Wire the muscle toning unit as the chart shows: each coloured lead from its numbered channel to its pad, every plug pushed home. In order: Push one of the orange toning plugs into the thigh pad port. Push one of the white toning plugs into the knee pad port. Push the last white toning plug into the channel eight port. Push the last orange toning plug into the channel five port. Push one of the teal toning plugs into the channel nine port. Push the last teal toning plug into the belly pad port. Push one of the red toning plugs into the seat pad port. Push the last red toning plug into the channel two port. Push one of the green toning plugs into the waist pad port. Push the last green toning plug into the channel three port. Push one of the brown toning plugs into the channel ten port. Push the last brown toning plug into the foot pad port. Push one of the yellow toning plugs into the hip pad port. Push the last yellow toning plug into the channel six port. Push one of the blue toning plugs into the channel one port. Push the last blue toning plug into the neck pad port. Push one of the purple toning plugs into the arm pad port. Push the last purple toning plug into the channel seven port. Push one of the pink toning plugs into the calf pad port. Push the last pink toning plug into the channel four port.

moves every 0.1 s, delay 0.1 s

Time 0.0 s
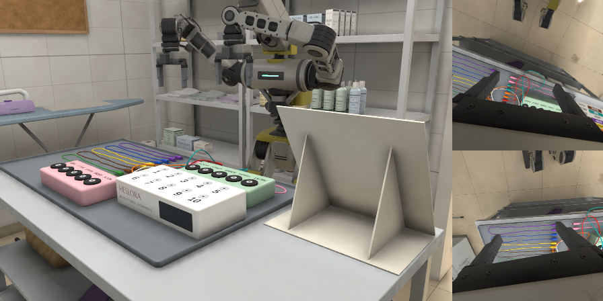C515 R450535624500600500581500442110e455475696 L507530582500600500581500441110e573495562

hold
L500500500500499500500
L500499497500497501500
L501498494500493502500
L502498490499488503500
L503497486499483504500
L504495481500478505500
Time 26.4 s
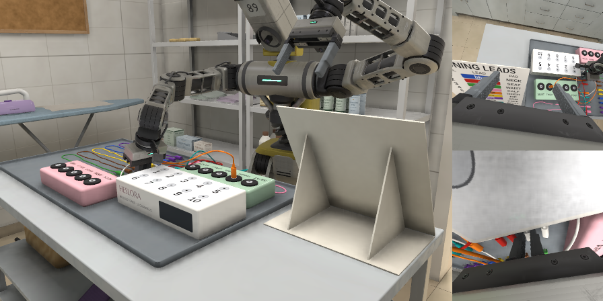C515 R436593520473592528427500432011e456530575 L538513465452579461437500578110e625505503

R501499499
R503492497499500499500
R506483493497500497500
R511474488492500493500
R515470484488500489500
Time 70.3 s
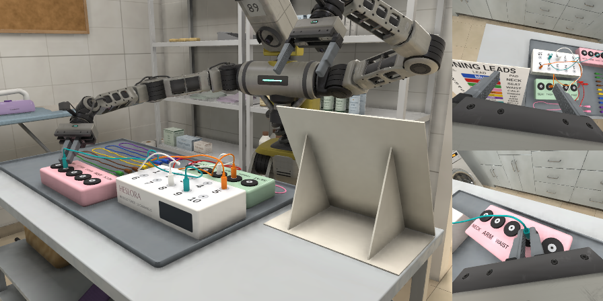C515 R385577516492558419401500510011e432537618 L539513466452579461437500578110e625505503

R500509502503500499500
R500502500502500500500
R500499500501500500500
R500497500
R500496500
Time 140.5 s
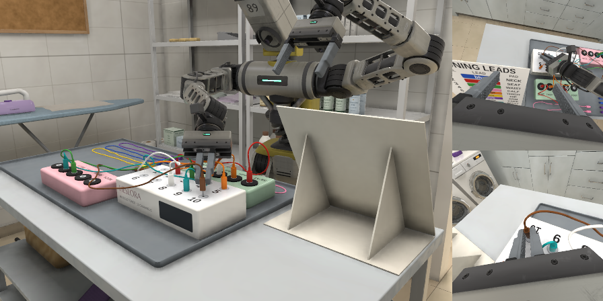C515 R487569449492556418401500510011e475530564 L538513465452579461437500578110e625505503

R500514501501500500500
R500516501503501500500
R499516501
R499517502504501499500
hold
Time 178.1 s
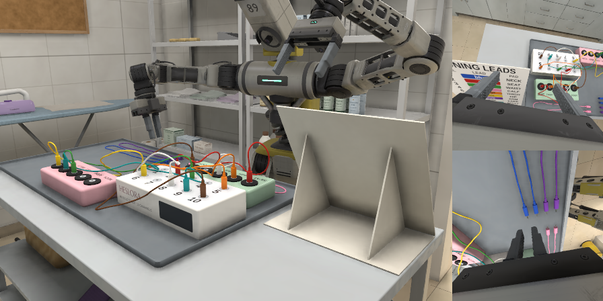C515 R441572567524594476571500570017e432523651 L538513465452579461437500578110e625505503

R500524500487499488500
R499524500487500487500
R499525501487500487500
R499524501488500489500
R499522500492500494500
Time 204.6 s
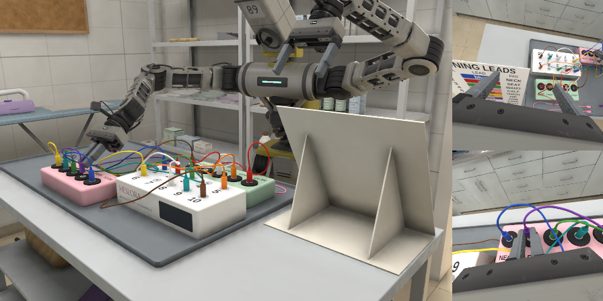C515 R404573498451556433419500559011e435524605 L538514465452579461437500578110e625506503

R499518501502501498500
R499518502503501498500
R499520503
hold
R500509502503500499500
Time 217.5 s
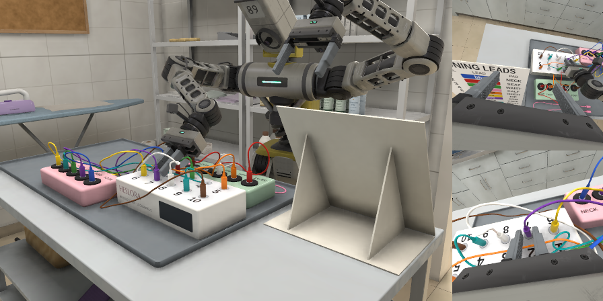C515 R458572478444557440427500568021e461516573 L538513465452579461437500578110e625506503

R512467519507489495496
R508464523511483492500
R507466528514478491500
R508475536515476491500
R510485544516476492500
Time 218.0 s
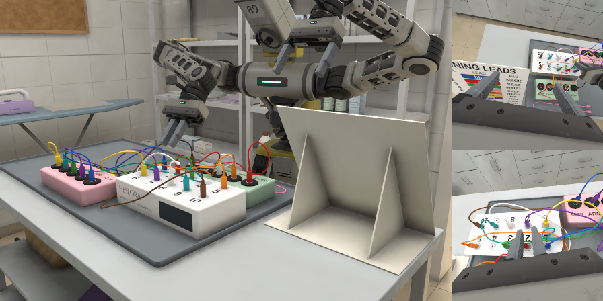C515 R463556489464570439414499550017e451503586 L538513465452579461437500578110e625505503

R510492548517476493500
R511494550518476495500
R511497552518476496500
R512499553518476498500
R511501554518476499500e493498522
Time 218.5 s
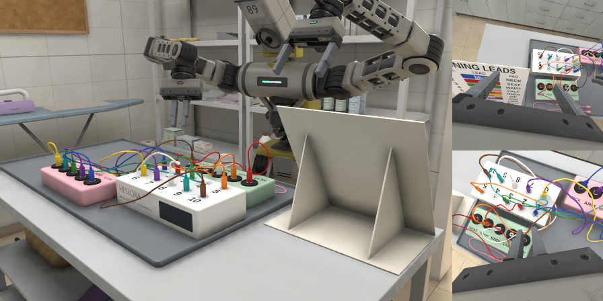C515 R467551511493587452401499514017e440501605 L538513465452579461437500578110e625505503

R511502554518476501500
R511503553518476503500
R512504552518476504500
R511506551518476506500
R510511549518476507500
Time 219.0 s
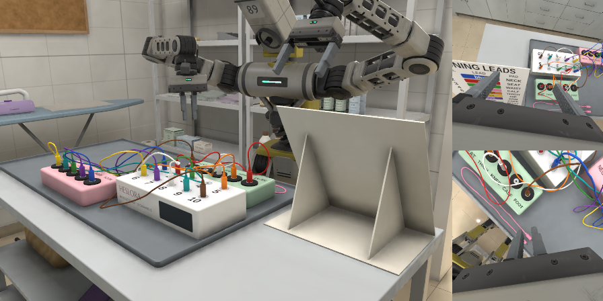C515 R473552542505599485406499467017e437500614 L538513465452579461437500578110e625505503

R509523542517476508500
R507533533515477509500e502503488
R504532521511482508500e503503486
R502523510507488506500
R501512504504494503500
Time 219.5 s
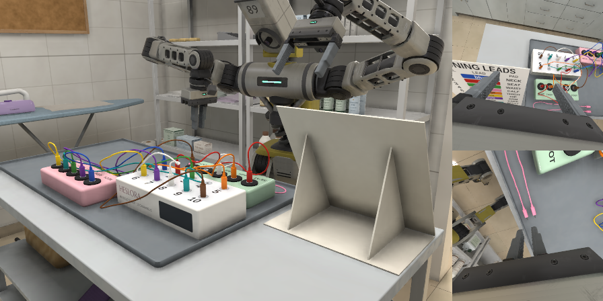C515 R477564562490599511427500432017e438501612 L538513465452579461437500578110e625506503

hold
R500501500
hold
R500500500
hold
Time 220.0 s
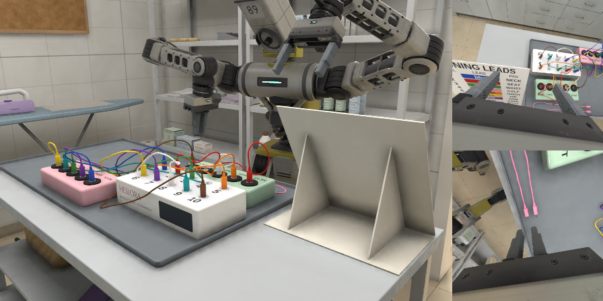C515 R477567563487598513430500428017e438502609 L538513465452579461437500578110e625506503

R500502500501500501500
R500513499505500506500
R501526499511500510500
R501533499513500513500
R501533500513500514500
R500532500513500514500
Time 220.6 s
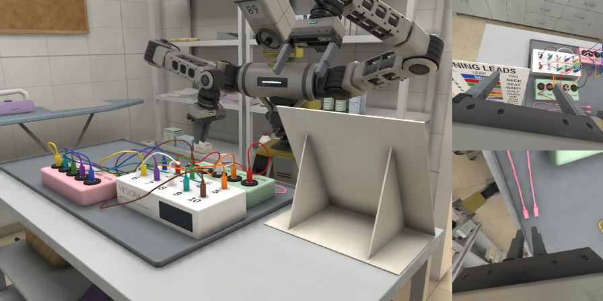C515 R477576562474593526430500428017e443504597 L538513465452579461437500578110e625506503

R501532500512501512500
R501527499508500507500
R500521500503500503500
R499513500
R500507500
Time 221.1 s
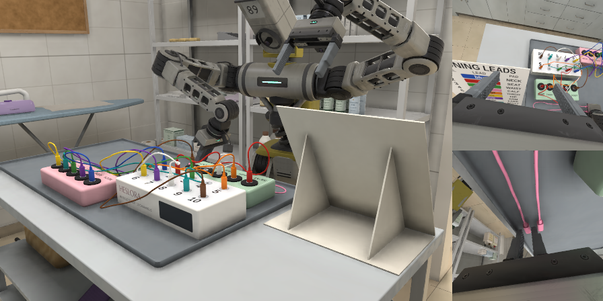C515 R478591562459582541430500429017e452513582 L538513465452579461437500578110e625506503

hold
R500501500500500500483
hold
hold
hold
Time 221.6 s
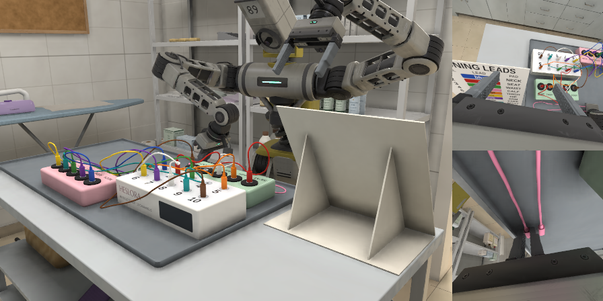C515 R478593562459582541430500429011e452514581 L538513465452579461437500578110e625506503

R500499500499500499500
R500492500498501498500e498491505
R500482498496503496500
R501467492490507491500
R501454486484510486500
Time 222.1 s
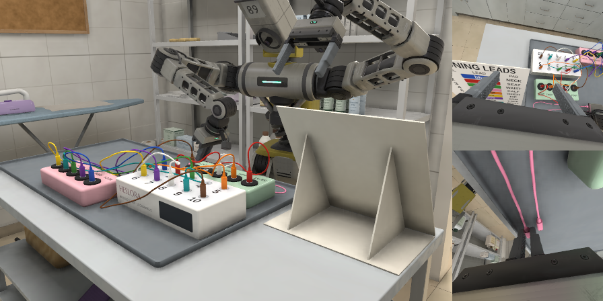C515 R478588562464585538428500431011e450510584 L538513465452579461437500578110e625506503

R501447483480512485500
R501446480479513485500
R502453474479513486500
R503462467478512486500
R504471461477512488500e495497517
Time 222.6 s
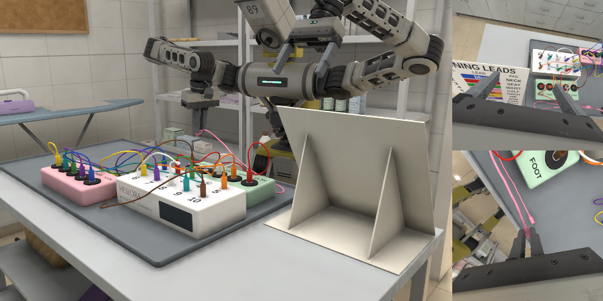C515 R479561550495600507414500449011e441501604 L538513466452579461437500578110e625506503

R504477457476513489500
R504484453475513490500
R503490451475513491500
R503498449475513492500
R504505447474513494500
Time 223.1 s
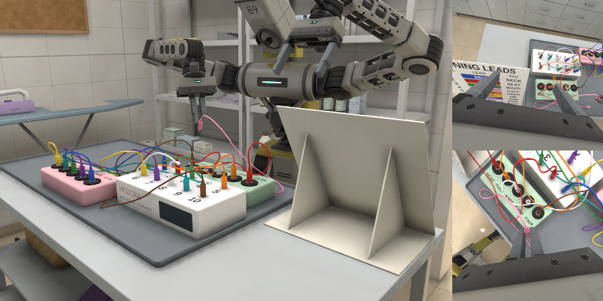C515 R481552526511592464404500471011e438502609 L538513465452579461437500578110e625506503

R504514450473513495500
R504520457474512496500
R503526473476511498500
R503531488479510499500
R503530497484507499500
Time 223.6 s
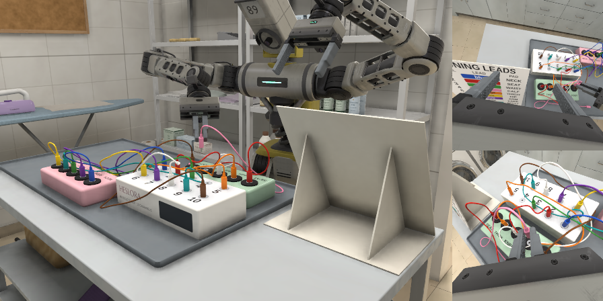C515 R483561505505566425400499493011e437511603 L538513465452579461437500578110e625506503

R502525499491503499500e496526500
R501515500e500513498
hold
R500502500
hold
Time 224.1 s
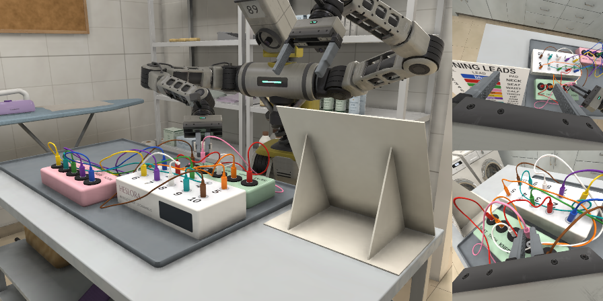C515 R484569505502557418400500497011e436523603 L538513465452579461437500578110e625505503

hold
hold
R503502506
R505504510499500500500
R504506508
R501506503
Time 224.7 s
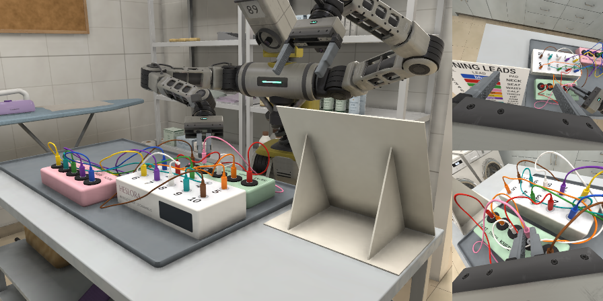C515 R485571507502557418400500497011e435524604 L538513465452579461437500578110e625506503

R500507500
R500508500
R500511500
R499514500501500500500
R499514501503501499500
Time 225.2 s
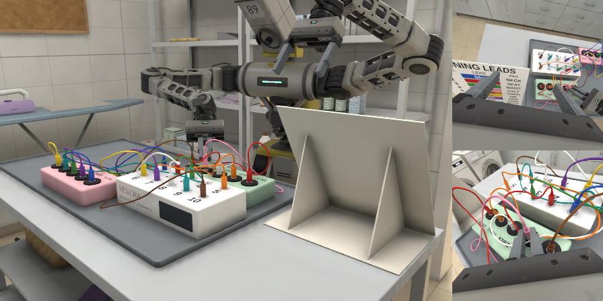C515 R485573508502556417400500497011e435528604 L538513466452579461437500578110e625505503

R499514502e502501496
R499516503504501499500
hold
R499507501503500500500
R500501500502500500500
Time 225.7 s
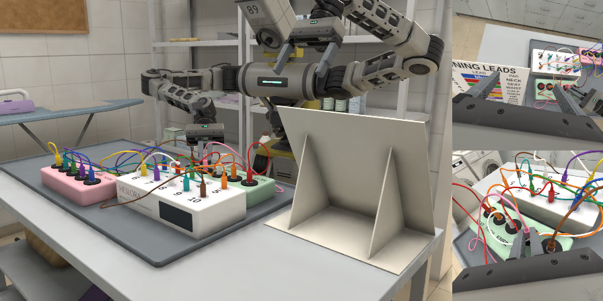C515 R485576508502556417400500498011e435529604 L538513466452579461437500578110e625506503

R500499500501500500500
R500497500
hold
hold
hold
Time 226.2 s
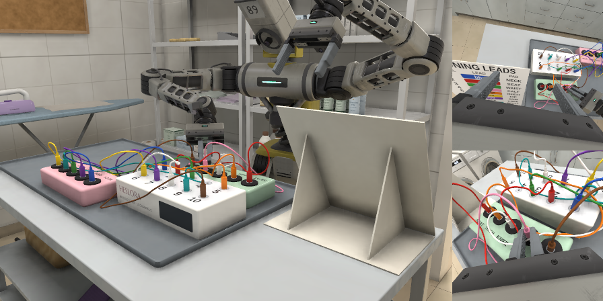C515 R485576508502557418400501497011e435528604 L538513465452579461437500578110e625506503

R499503501501500500500
R499508501
R499511502502501500500
R498511503
R499507502502500500500
R500502500501500500510
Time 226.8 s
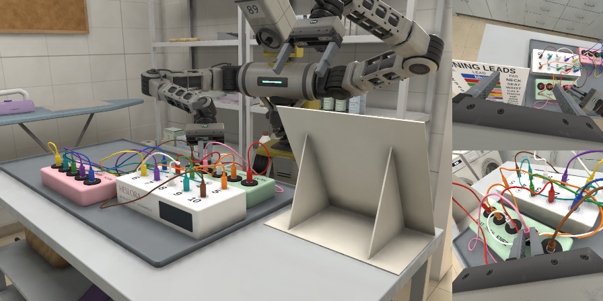C515 R485576508502556417400500497011e435529604 L538513466452579461437500578110e625506503

R500501500
hold
hold
R500499501
R500494508e497494506
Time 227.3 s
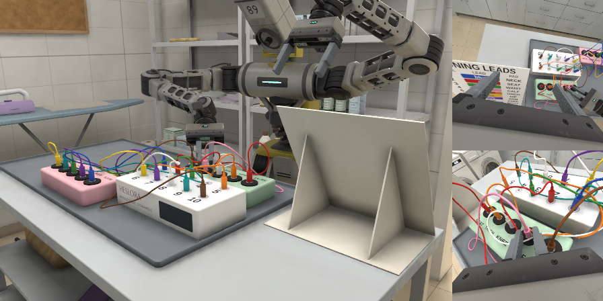C515 R485576508502557418400500497021e435529604 L538513465452579461437500578110e625506503

R500487515501500500500e496486512 Le500499500
R498476520507498500500
R496468521515496501506
R496464521520495501500
R496466520522494502500e506465507
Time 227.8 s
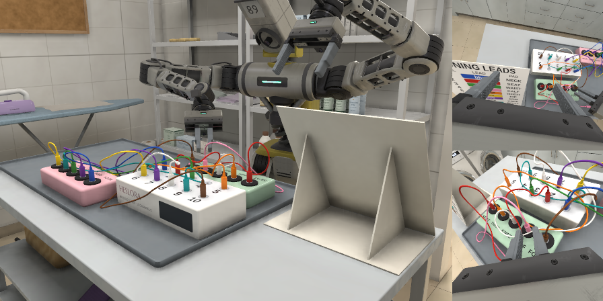C515 R484567516504565424400500495027e434517610 L538513465452579461437500578110e625505503

R495471523523491502500
R492479532525488503500
R490485540526486504500
R490491544526484505500
R489497545525482507500
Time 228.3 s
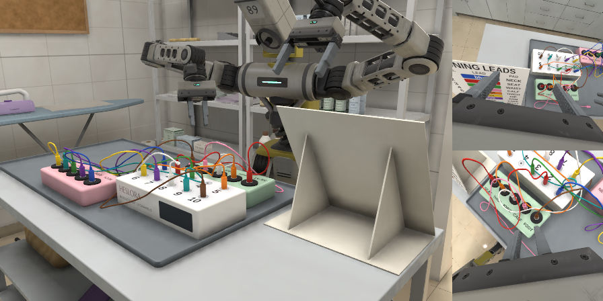C515 R480553531509591459403499478027e436504614 L538513465452579461437500578110e625506503

R488504545522480508500
R489514543519478508500
R490528538517476509500
R492533528514477509500
R496529516509482506500
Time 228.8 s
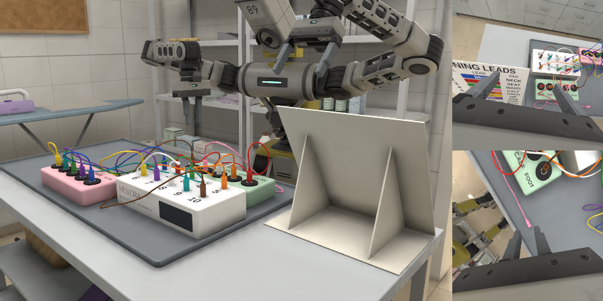C515 R474558553502600496418500443027e435504616 L538513466452579461437500578110e625506503

R498520507505489503500
R499509503502495502500
R500502501
hold
hold
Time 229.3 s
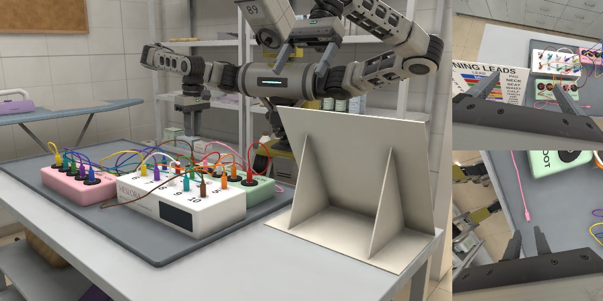C515 R473567558495600505430500429027e435506614 L538513465452579461437500578110e625506503

hold
R500513499505500505500e505497484
R500527499511500510500
R500534499514500513500
R500533500514500514500
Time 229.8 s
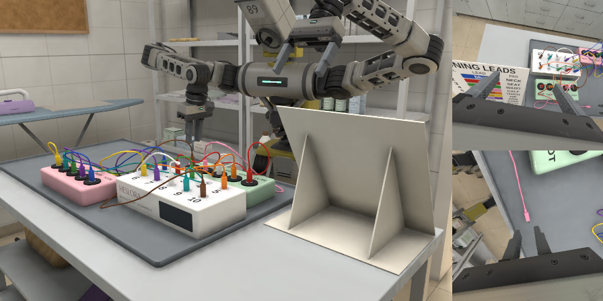C515 R473574557485598515430501429027e437506607 L538513465452579461437500578110e625505503

R500532501513500514500
R500532500512500512500
R500527500507500507500
R500521500503500503500
R500513500
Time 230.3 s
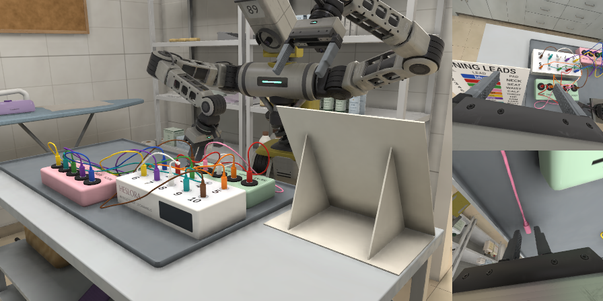C515 R473590557467588533430500429027e446513588 L538513465452579461437500578110e625505503

R501507500499500500473
R501503500
hold
hold
hold
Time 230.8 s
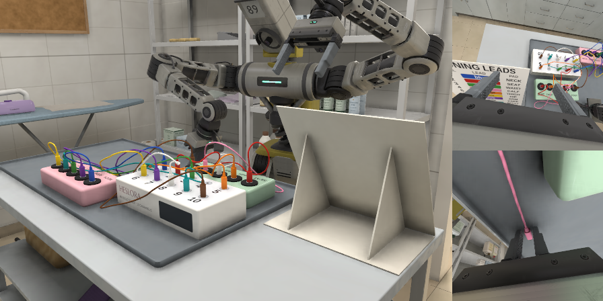C515 R473593557467588533430500429011e446515587 L538513465452579461437500578110e625505503

hold
R500498500
R500491499499501498500
R500481497497502496500
R501465492492505493500e491481521
R501452486487509489500e490476528
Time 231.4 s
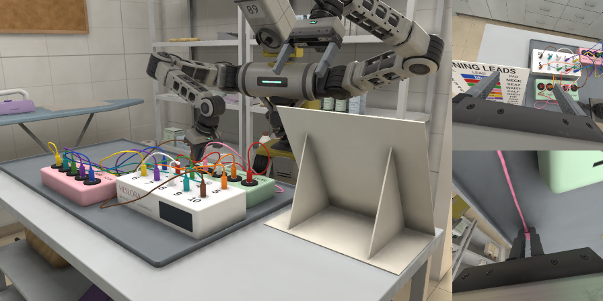C515 R473589557470590531429500430011e445513589 L538513465452579461437500578110e625505503

R502444482485510487500
R503444479484510487500
R504453472483510488500
R505464464483510489500
R505472458482510489500
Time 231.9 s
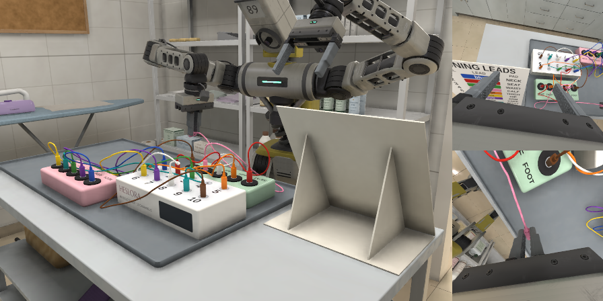C515 R474564548492599511419500442011e440503603 L538513465452579461437500578110e625505503

R506477455482510490500
R506483451481511491500
R507489446480511491500
R508494442480510492500e506506484
R508499439480510493500e508507480
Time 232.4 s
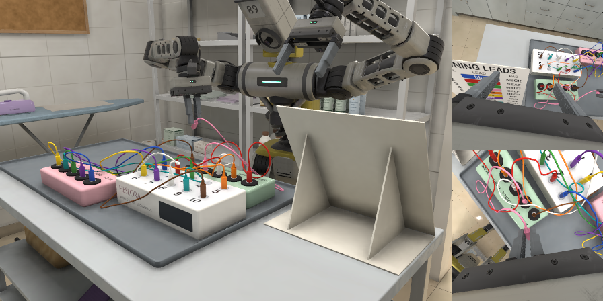C515 R478552525510597479409500458011e441504600 L538513465452579461437500578110e625505503

R509501438479510494500
R509502438479510495500
R508503440479510495500
R508505442479511496500
R507508445478511497500
